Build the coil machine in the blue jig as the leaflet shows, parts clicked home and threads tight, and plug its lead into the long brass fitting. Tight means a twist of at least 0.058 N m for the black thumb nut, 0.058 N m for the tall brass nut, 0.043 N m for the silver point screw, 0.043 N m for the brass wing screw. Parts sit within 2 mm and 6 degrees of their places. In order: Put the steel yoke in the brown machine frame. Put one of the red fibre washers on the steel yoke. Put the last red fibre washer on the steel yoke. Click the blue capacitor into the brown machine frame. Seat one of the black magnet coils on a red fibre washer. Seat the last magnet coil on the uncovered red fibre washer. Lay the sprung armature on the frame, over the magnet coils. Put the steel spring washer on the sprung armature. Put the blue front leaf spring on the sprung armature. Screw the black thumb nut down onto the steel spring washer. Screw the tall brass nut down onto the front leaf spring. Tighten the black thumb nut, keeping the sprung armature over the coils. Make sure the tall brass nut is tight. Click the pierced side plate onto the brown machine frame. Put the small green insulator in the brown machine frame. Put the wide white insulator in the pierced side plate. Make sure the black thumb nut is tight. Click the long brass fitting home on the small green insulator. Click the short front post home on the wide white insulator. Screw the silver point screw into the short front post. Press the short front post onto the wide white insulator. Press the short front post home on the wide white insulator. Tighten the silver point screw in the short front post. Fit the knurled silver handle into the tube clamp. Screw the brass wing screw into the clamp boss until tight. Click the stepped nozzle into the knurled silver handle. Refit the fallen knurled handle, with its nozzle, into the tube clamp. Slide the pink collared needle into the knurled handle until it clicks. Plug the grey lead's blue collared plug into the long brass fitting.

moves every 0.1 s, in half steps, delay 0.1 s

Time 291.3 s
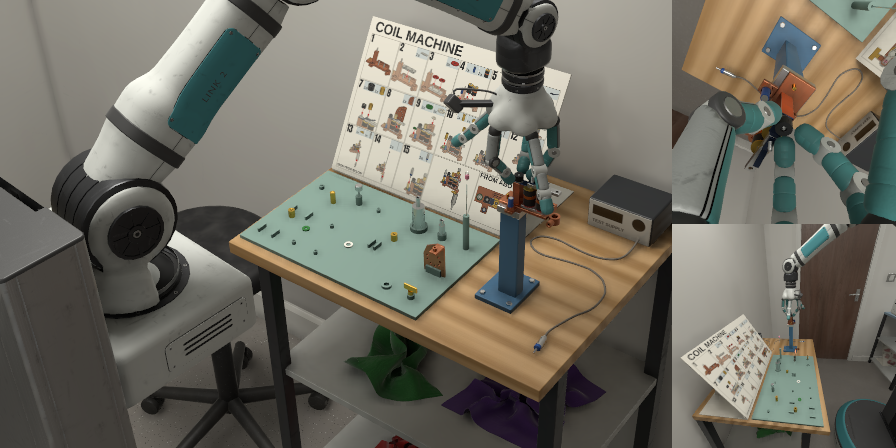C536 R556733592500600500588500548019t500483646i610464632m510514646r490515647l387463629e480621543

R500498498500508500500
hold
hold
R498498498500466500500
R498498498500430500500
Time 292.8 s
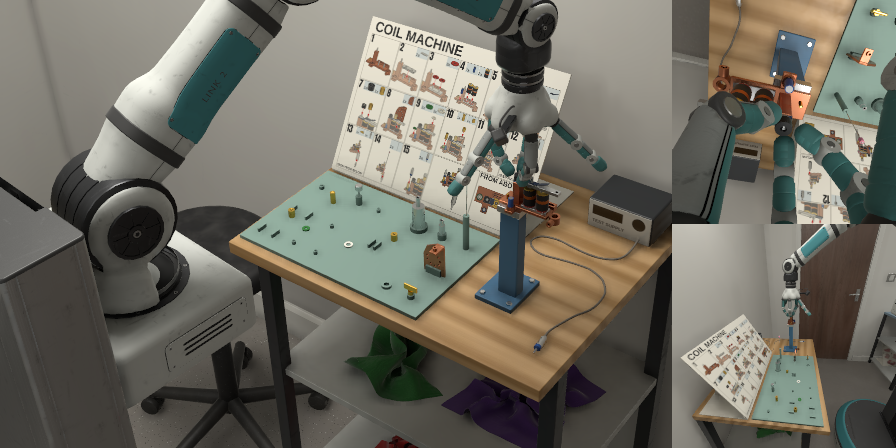C536 R556733592500600500483500599018t500483646i610464632m510514646r490514647l387463629e480621543

R500498498502500500500
R500500496
R500500496500500500500
hold
hold
hold
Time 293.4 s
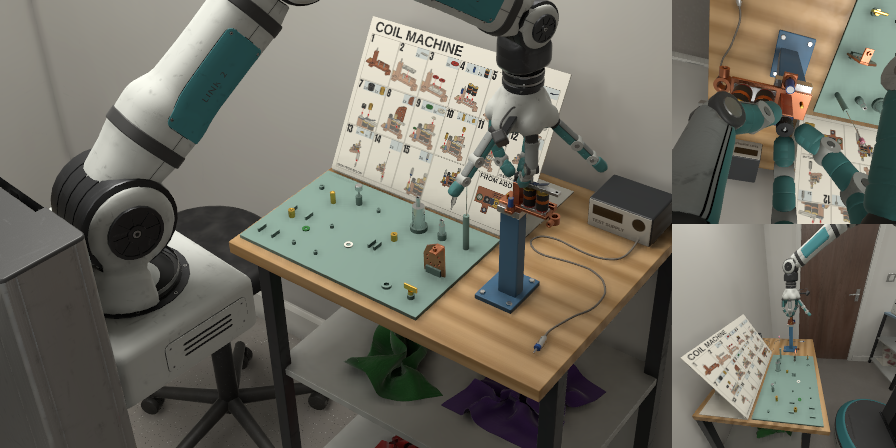C536 R556733592500600500483500599018t500483646i610464632m510514646r490514647l387463629e481621543

Rt500503501i503499497m499498501r503496500
Rt500504501m498497501r503495500
Rt500505500m498496500r504495499
Rt500506499m497495499r504494499
Rt500501499r501499499
Rt500512493i501500499m494491494r507490493l501501501
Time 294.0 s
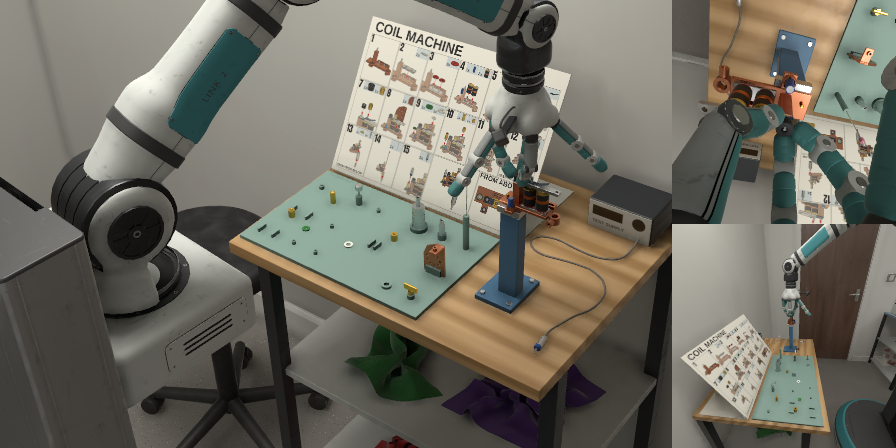C536 R556733592500600500483500599011t500487648i610464632m508511647r492511648l387463629e481621543

Rt500522484i499501501m488484486r513482485l504501504
Rt500529477i496501504m484478480r517477479l506502505
R498496498500514500500t500528478i494502505r516478480l506502505
R498496498500538500500t500527479i494502504m486478482l506502505
R498496498500542500500t500527480i495502504r515478481l506502505
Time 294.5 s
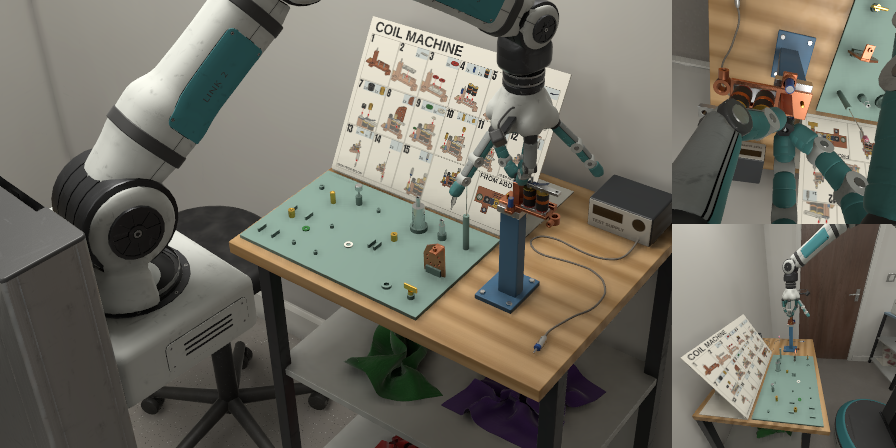C536 R556733592500600500490500600007t500489645i605466636m506511646r494509646l393465634e481621543

Ri495501503l506502505
R498494498500506500500i495502504l506502504
Ri497501502m487477482
Ri497501502
R498496498500514500500i501500499m488477482l504501502
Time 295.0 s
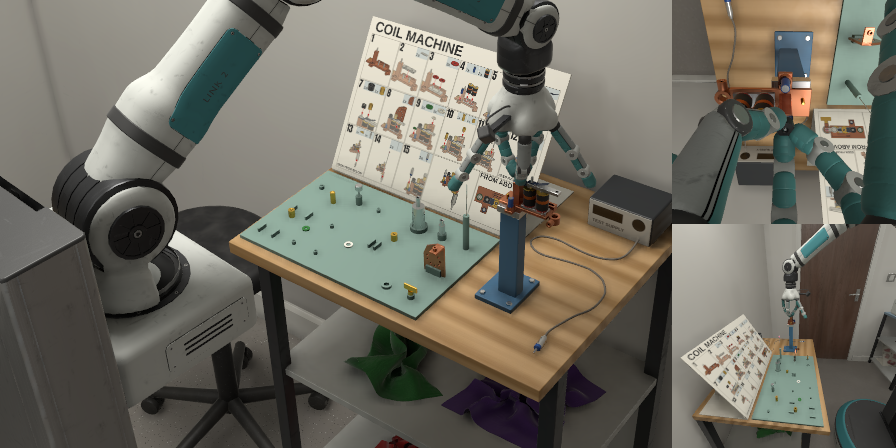C536 R556733592500600500506500600007t500489646i597469642m506511646r494509646l402468641e481621543

R498496498500538500500l505502503
R498496498500540500500
R498496498500522500500l504501502
hold
hold
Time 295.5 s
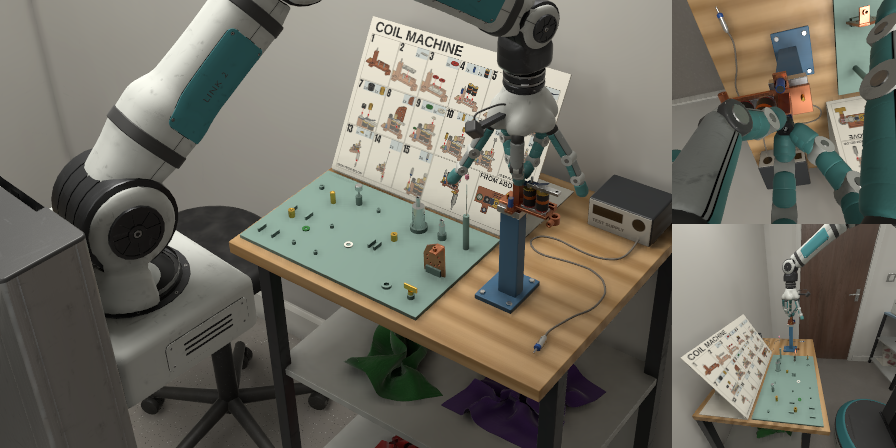C536 R556733592500600500528500596007t500489646i595469643m506510646r494509646l407470644e481621543

R496496498500526500500i504498497r514478482l503501501
R496496498500546500500
R498496498500536500500
hold
hold
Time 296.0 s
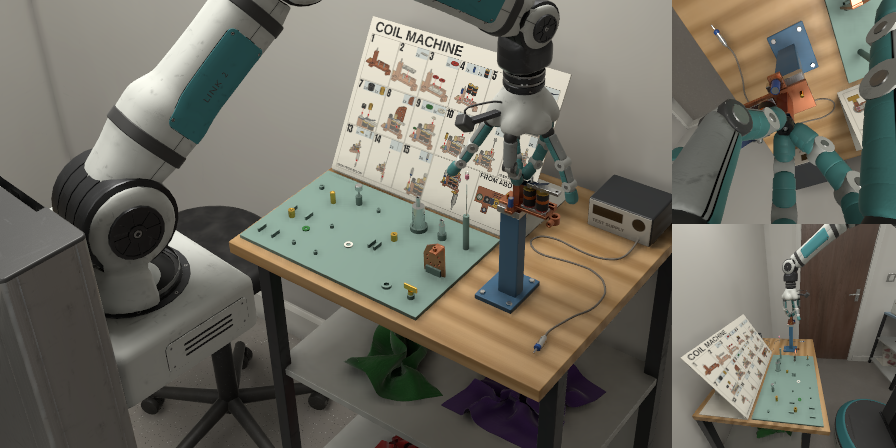C536 R556733592500600500549500587007t500489646i595469643m506510646r494509646l411471645e481621543

hold
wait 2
R496496498502524500500
R496496498500546500500m488476482
R498496498500536500500
R498496498500514500500
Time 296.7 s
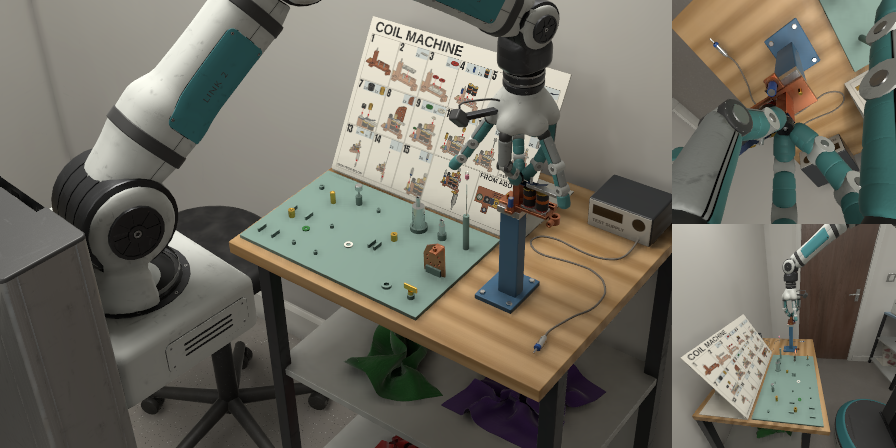C536 R556733592500600500565500576007t500489646i595469643m507510646r494509646l411471645e481621543

hold
hold
Rt500515491i502499499m493487492r507488492
Rt500501500i501500500m499500500r500499500
Rt500499500m500501500r500501500
Rr500500499
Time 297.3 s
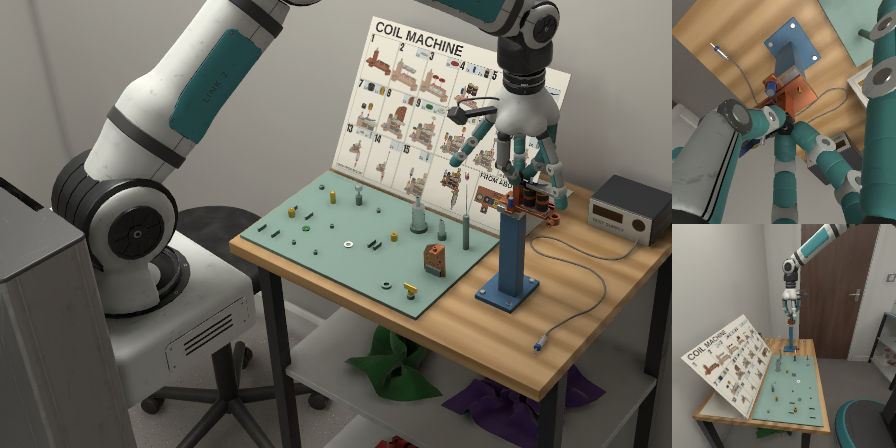C536 R556733592500600500567500574011t500487647i595469643m508511647r493511647l411471645e481621543

Rt500500499m501500499r500500499
Rt500499499i502499499m501500499r500500499l498500499
Rt500497499i504498497m502502499r498503499l496499498
Rt500497499
Rt500498500i503499498
Ri508498494l490497494
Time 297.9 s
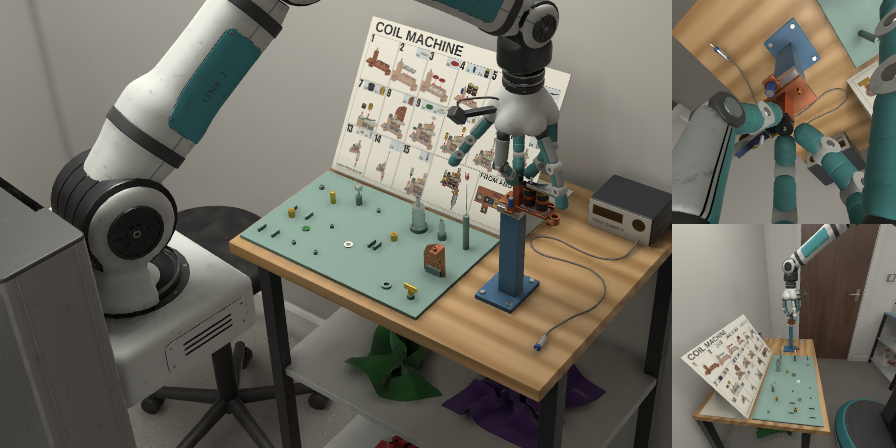C536 R556733592500600500567500574017t500483646i598468641m510513646r491514646l407470643e481621543

R498498498500484500500i511497492r499501501l488496492
R498498498500454500500t500500501m500500501l487496492
R500498498500432500500i509497493l490497493
R500498498500426500500i506498495r499500500l492497494
R500498498500426500500l495498495
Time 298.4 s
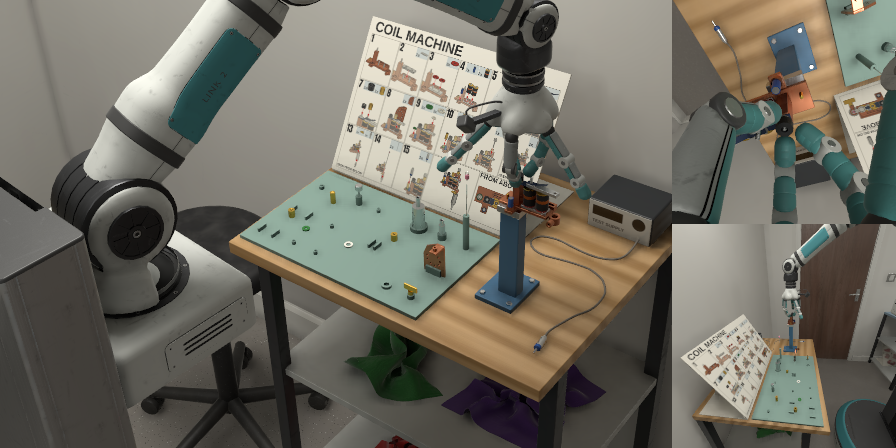C536 R556733592500600500530500595019t500483647i610464632m511514647r490515647l391465633e481621543

R498498498502424500500t500499500i503499497
R498498498502440500500l499499498
R498498498500472500500l496499496
Rl496499496
R500498498
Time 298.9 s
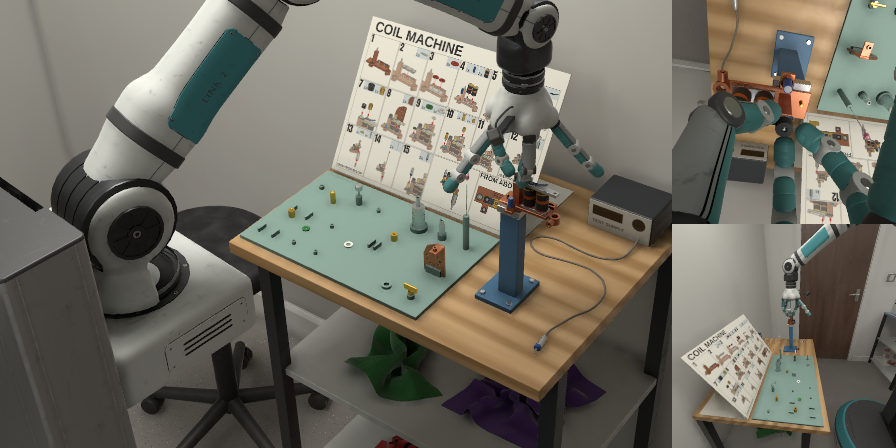C536 R556733592500600500490500599019t500482647i613463629m510514647r490515647l391464632e481621543

hold
hold
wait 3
R498496496500476500500
R498496496500458500500
R500498498500468500500
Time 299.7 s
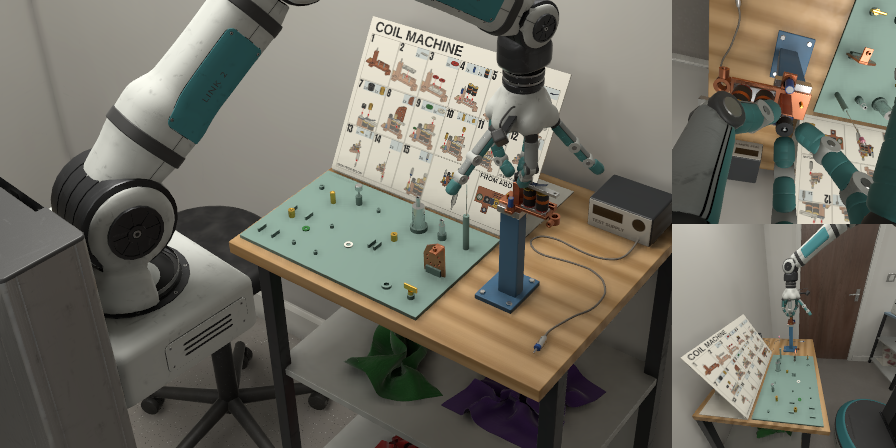C536 R556733592500600500475500597019t500482647i613463629m510514647r490515647l391465633e481621543

hold
hold
hold
R498498498502494500500t500501500
R498498498502490500500
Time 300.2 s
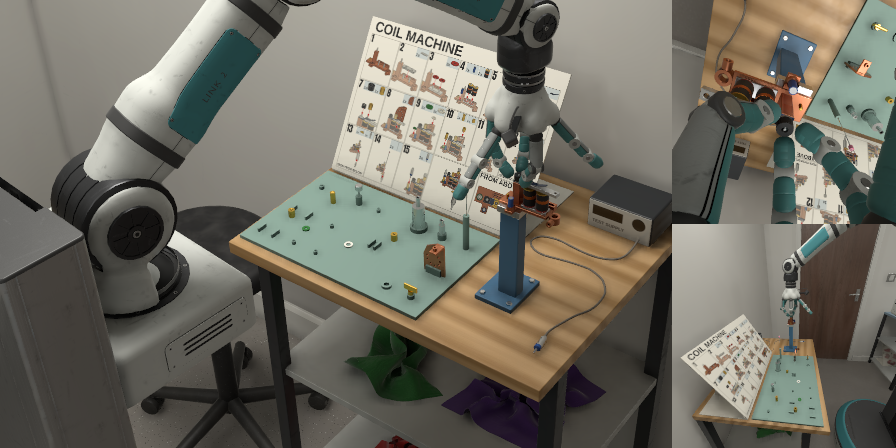C536 R556733592500600500468500595019t500482647i613463629m510514647r490515647l391465633e481621543

R500498498500492500500
hold
hold
hold
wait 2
R498498498500516498500
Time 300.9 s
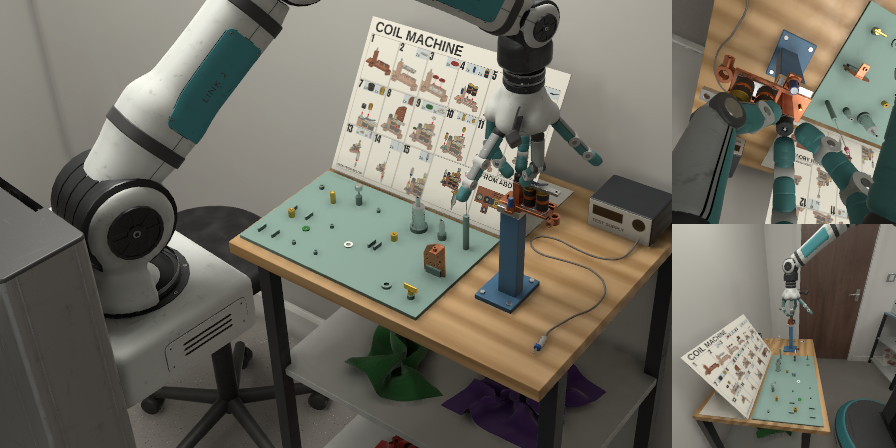C536 R556733592500600500465500594019t500483647i613463629m510514647r490515647l391465633e481621543

R498498498500530498500t500500499
R498500498500524500500
hold
Rt500500501
hold
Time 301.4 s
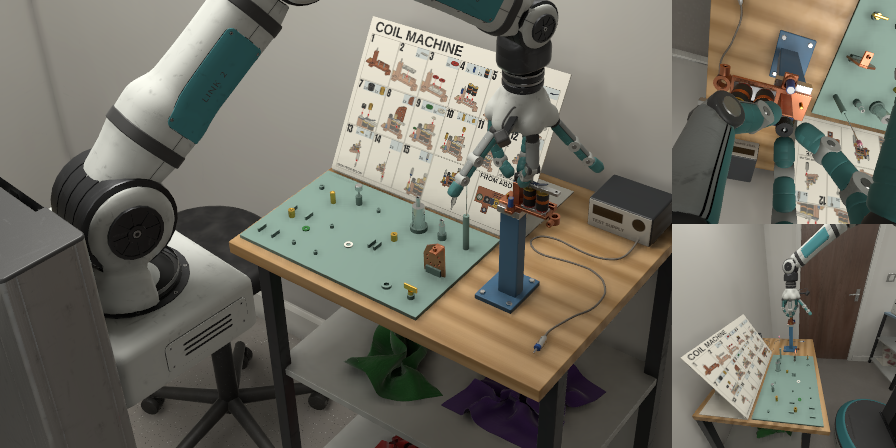C536 R556733592500600500479500598019t500483647i613463629m510514647r490515647l391465633e481621543

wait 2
Rt500502500m498498500r501498500
Rt500506500m496496500r503496500
Rm496496500r503496500
Rt500506500m496495500r503495500
Rt500501499m499499499r503495500
Rt500508495i499500501m496493495r504495496l497499497
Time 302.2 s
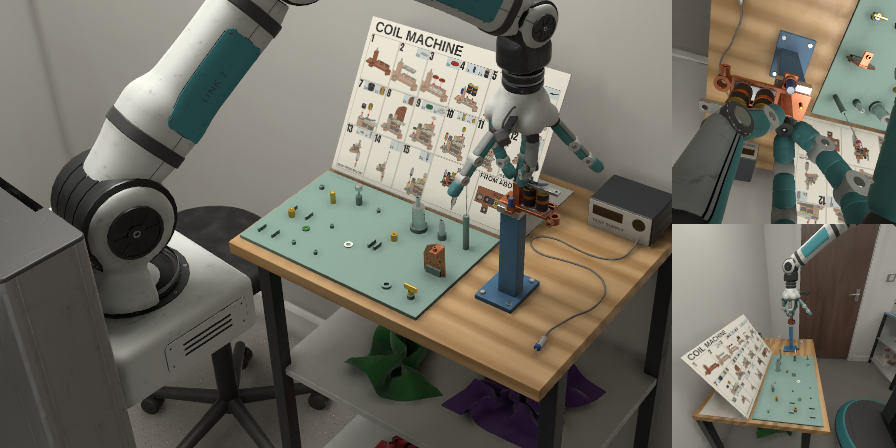C536 R556733592500600500479500598011t500487648i613463629m508511648r492511648l391465633e481621543

Rt500519487i495502504m490485488r510487489l499499499
Rt500523484i494502505m487482486r512484486l502501502
Rt500522485i494502505m487484487l505501504
Rt500521486i494502505r511485488l506502505
Ri494502505l506502504
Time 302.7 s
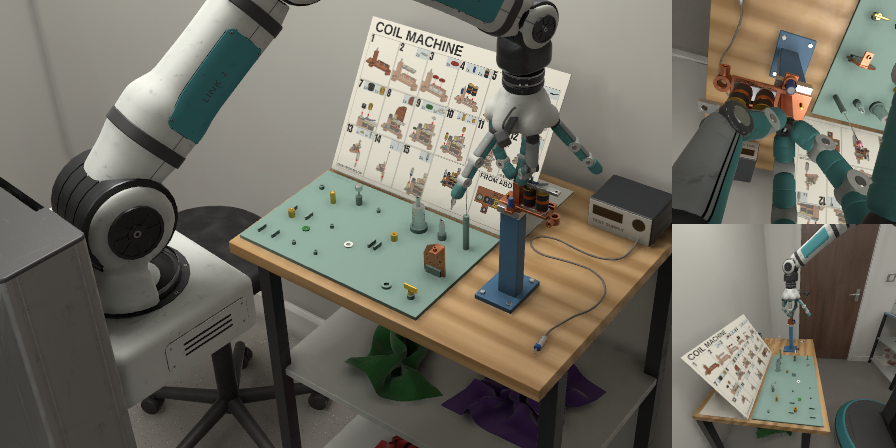C536 R556733592500600500479500598008t500489646i607465634m508509647r493510646l394466636e481621543

Ri494502504m486485487l504502503
Ri494502504l503501502
Ri494502504l505502503
Rt500522485i493502504m485484486r512484487
R498496498t500524483i493502504m484482484r513482485
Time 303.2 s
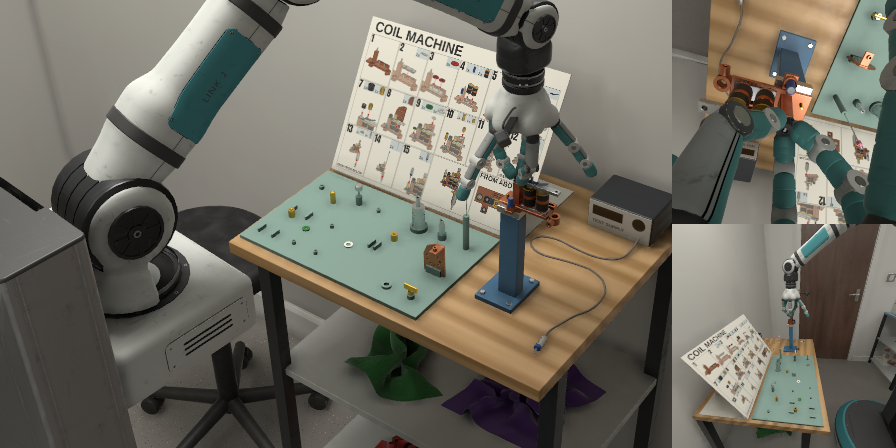C536 R556733592500600500479500598008t500489646i598468641m508509647r493510646l402468641e481621543

Rt500527480m482480482r515480482l504501502
Rt500528479i495502502m481479481r515479481l504501502
Rl504501502
Rl504501502
hold
R498496498500514500500
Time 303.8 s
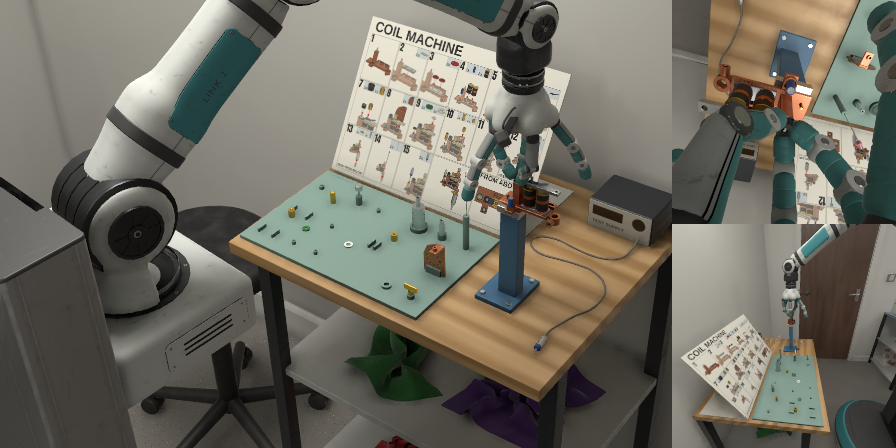C536 R556733592500600500479500598007t500490646i589471645m508509647r493510646l409470644e481621543

R498496498500536500500m481480480l502501501
R498496498500538500500
R496496498500522500500
Rt501527479m478482480r513477481
hold
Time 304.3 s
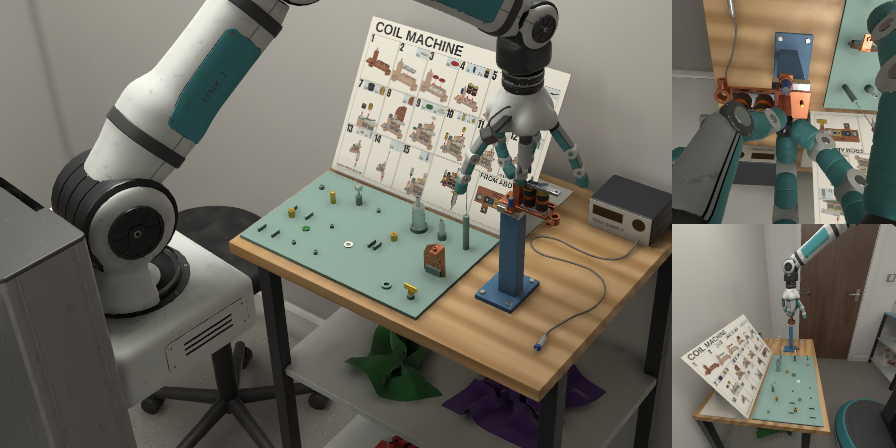C536 R556733592500600500501500600007t500490646i589471645m509508646r494511646l410471645e481621543

Rt501523484i499500501m481486485r512479484l501500500
R500496500502508500500t501527479m480482481r514477480
R500496498502522500500t501527480
R502496498500526500500t501527479m482481482r515477480
Rt501527480
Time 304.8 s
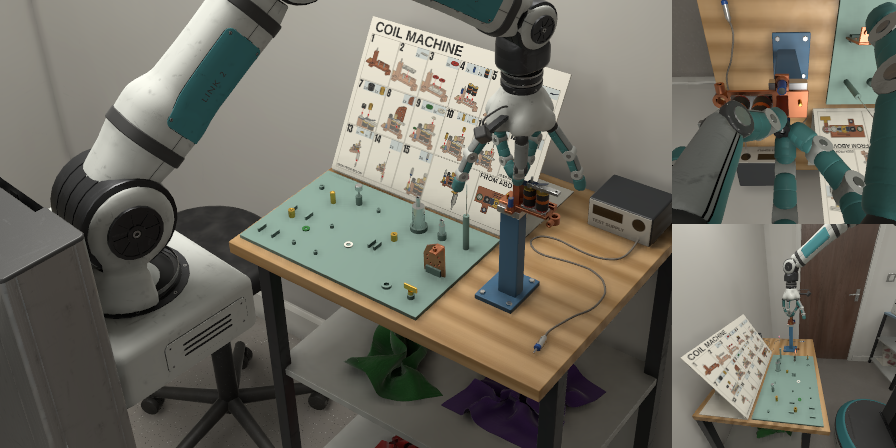C536 R555733592500600500513500599007t500490646i588471646m506509646r494511646l412471645e480621543

hold
hold
R500496498500516498500t501527479i501500500r513475480
R502496498500528498500
R502496498500522500500
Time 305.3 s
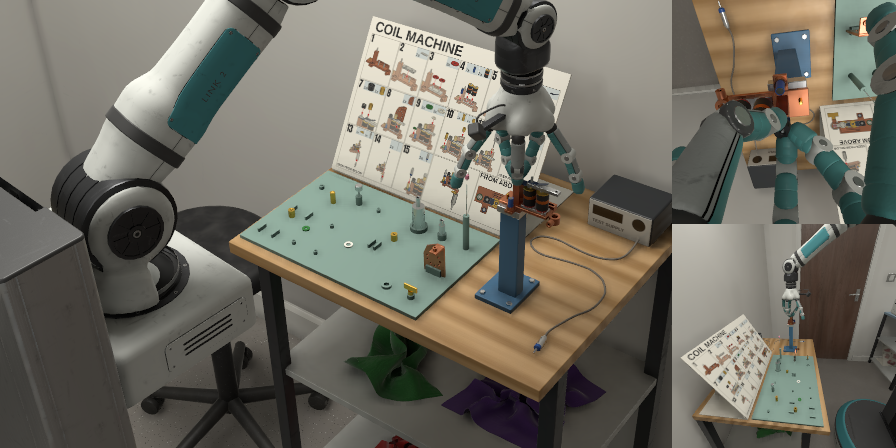C536 R555733592500600500524500597007t500490646i589471645m506509646r495511646l412471645e480621543

hold
Rt501527479i500500499m482482482r511474480
hold
R500496498502504500500t501527479r510474480
R500496498502524498500t501527479
R500496498500540498500t501527479r509473480
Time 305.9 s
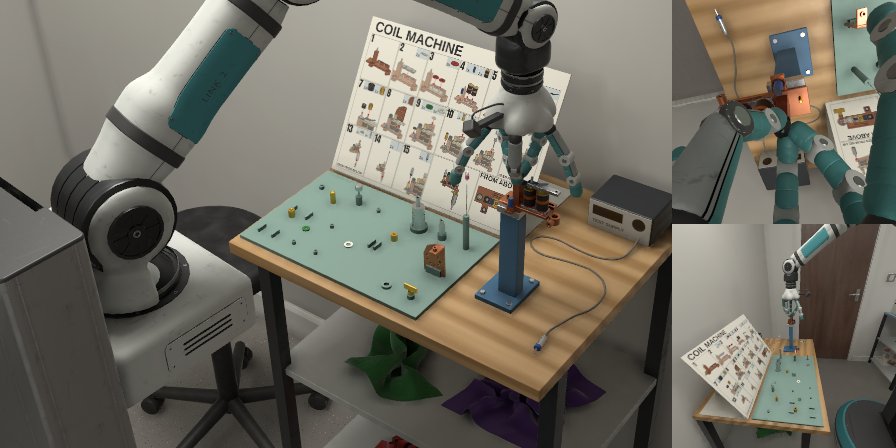C536 R555733592500600500531500595006t500490646i589471645m507508646r496512646l412471645e480621543

R500496498500532500500t501527479m481483482
Rt501527480m480484482r507472480
Rt502527479
Rt502527479
Rt501521485m484488487r508479485
Rt500508496m494496496r502492496
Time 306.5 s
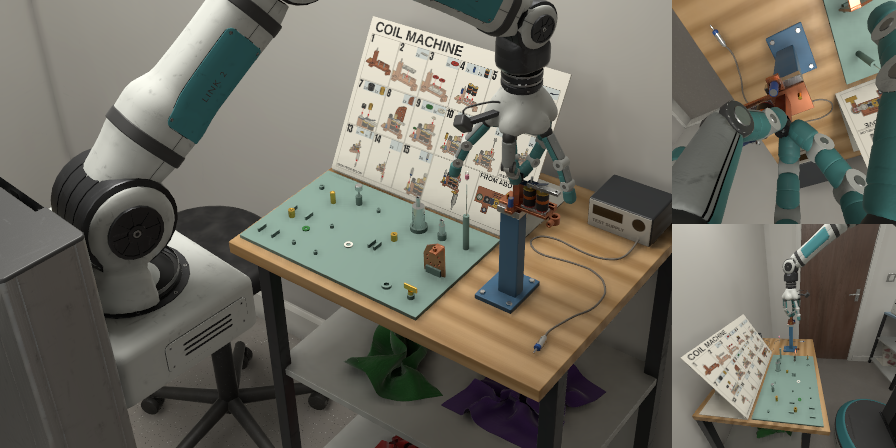C536 R556733592500600500547500588007t500489646i589471645m508508646r497513646l412471645e480621543

Rt500499500m500501500r499500500
Rr499500500
Rt500500499m500501499r499500499
Rt500500499r499500499
Rt500498499i502499499m501503499r498502499l498499499
Rt500496499m501504500r498501500
hold
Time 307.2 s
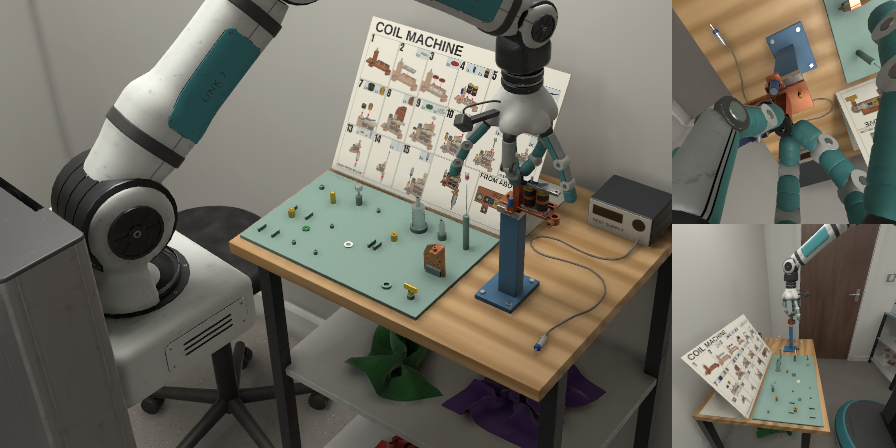C536 R556733592500600500547500588015t500485646i590471644m510511645r495515645l410471645e480621543

Ri508498496r498500501l492498496
R500498496500494500500t500499501i514495492r497500501l485495491
R500498496500462500500i516495490m500501501r497499501l484495490
R500498498500426500500i513496490l486495490
R498498498500408500500i509497493r498500500l491497492
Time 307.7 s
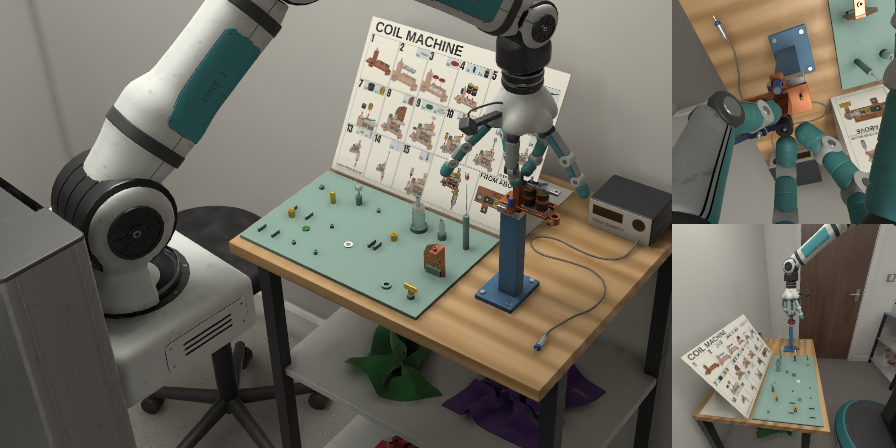C536 R556733592500600500530500595018t500483646i605466636m511513646r491515646l396466636e480621543

R498498498500412500500i506498495m499501500r499500500l494498495
R498498498500444500500r499500500
hold
hold
hold
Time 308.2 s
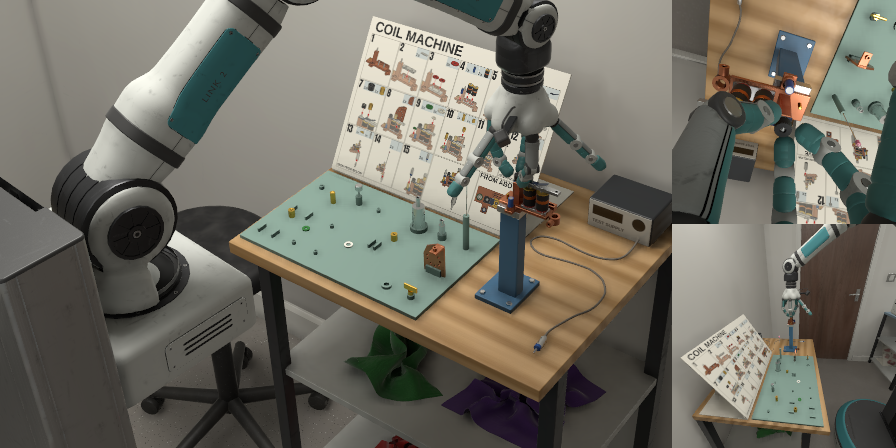C536 R556733592500600500479500598019t500483647i613463629m510514647r490514646l388463630e480621543

R500500498
R502500498l500500499
hold
Rl499500499
Rl496499496
Rl496499496
Rt500502500m499498500r501499500l497499497
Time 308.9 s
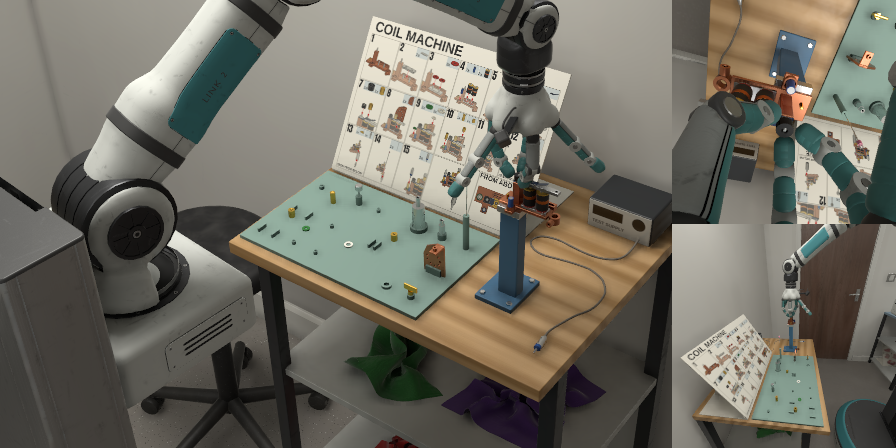C536 R556733592500600500480500598019t500483647i613463629m510514647r490514646l389464631e481621543

Rt500505500m497496500r503496500
Rm497496500
Rt500505500m497495500r503496500
Rm500499500r503495500
Rt500506496m496494496r503495496l498500498
Rt500517488i497501502m490486489r509487489l501500501
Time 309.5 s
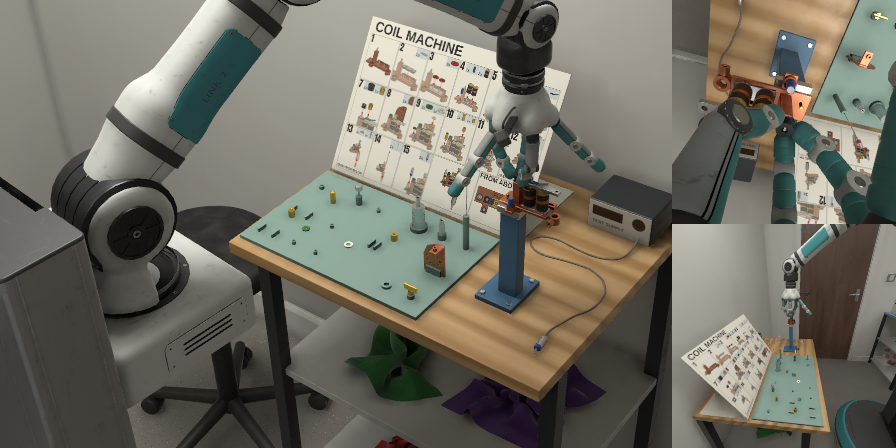C536 R556733592500600500480500598011t500487647i613463629m508511648r492511648l389464631e481621543

Rt500521485i494502505m487483486r511484486l504501504
R498498498500506500500i494502505m488484487r511485488l506502505
R498496498500538500500t500519487i494502505l507502505
R498496498500566500500i494502505m487486488l506502505
R498496498500552500500i494502505l506502504
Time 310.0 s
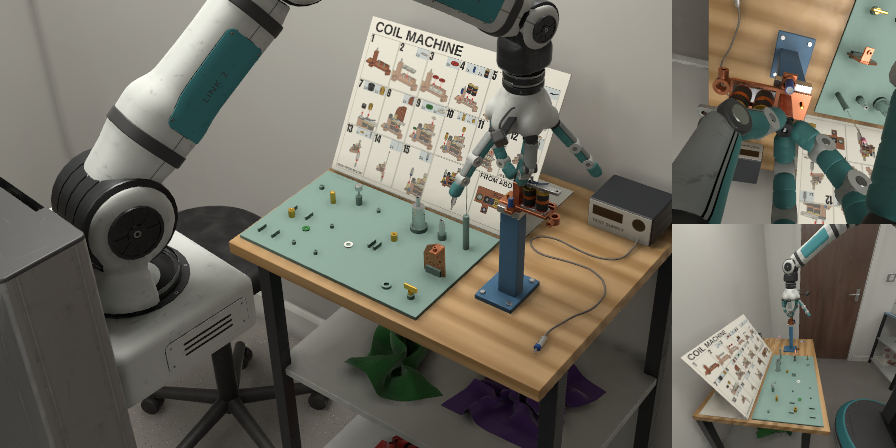C536 R556733592500600500498500600008t500489646i605466636m509509646r494510646l397466637e481621543

R498496498500522500500i494502504m485486488r508484489l506502504
Ri494502504l504501503
Rm486487488r507483489l504501503
R500496498502502498500i495501503l503501502
R500496498500518498500i496501502l499500499
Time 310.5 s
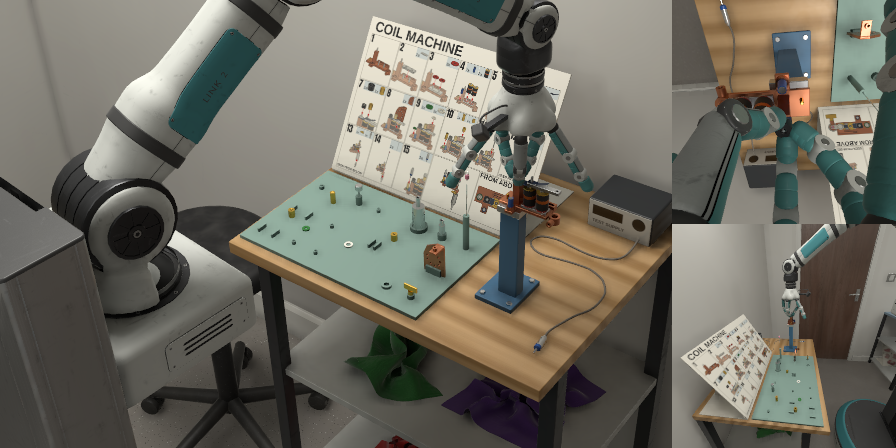C536 R556733592500600500515500599008t500489646i598468641m507509646r495511646l402468641e481621543

R500496498500534500500
R500496498500526500500t501522485i498501501m486485487r508480487
Rt501524482i497501501m484484485r509478484
Rt501526480m482482483r510475482
Rt501526480i497501501
